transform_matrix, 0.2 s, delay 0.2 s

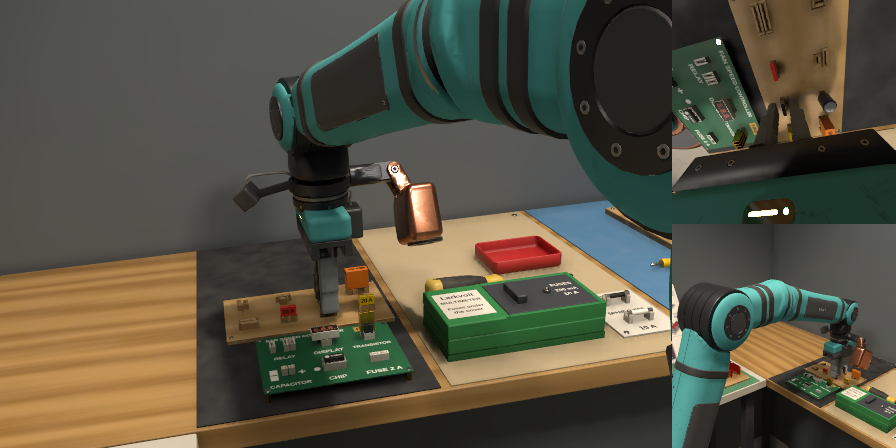R 792 -143 29, 0 0 -100, 94 -34 0, 17. Camera 126 219 391, 82 -47 -33, -51 -86 -6
matrix: 0.337 0.941 0.001 0.792 0.941 -0.337 0.001 -0.143 0.001 0.000 -1.000 0.029; gripper: 0.017

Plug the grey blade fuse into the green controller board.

gripper: 0.000
